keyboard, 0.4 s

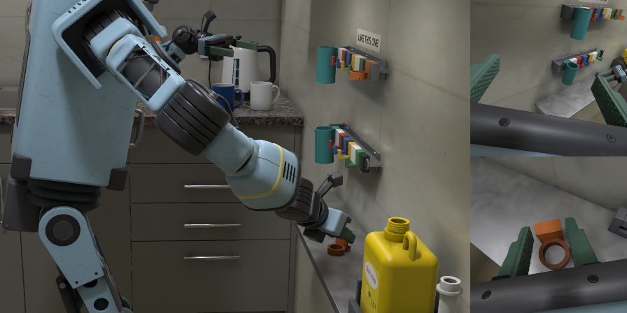R 238 533 1381, 56 58 60, 73 0 -68, 39. L 24 203 1990, 81 7 -59, -59 9 -80, 110. Base. Camera 572, 0 25 97, 100 -2 0

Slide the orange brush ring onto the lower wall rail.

R> a1 w1 x39
